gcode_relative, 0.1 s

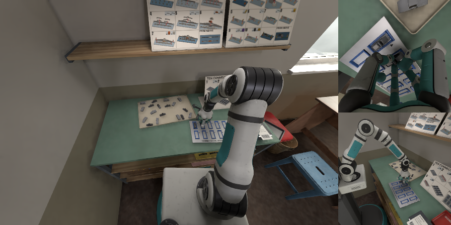R 548 -72 58, 1 0 -100, 2 -100 0, 12, tips 0 -15 147, 25 -8 108, 7 11 146, -8 11 146, -25 -9 108. Base. Camera 19 187 794, 64 1 -77, 1 -100 0

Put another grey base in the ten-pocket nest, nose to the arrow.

G91 G1 X-1.9 Y-3.1 Z-2.3 A0.0 B0.0 C0.0 S0.4
